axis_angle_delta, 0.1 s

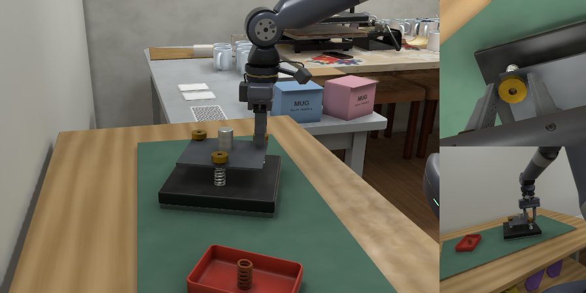R 546 99 109, 0 -1 -100, -3 100 -1, 40. Base. Camera 465 999 444, 17 -91 -37, -98 -18 0

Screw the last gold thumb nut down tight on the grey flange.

position: 0.0 0.0 0.0; rotation: 0.00 0.03 1.00 1.2
base: 0.0 0.0 0.0
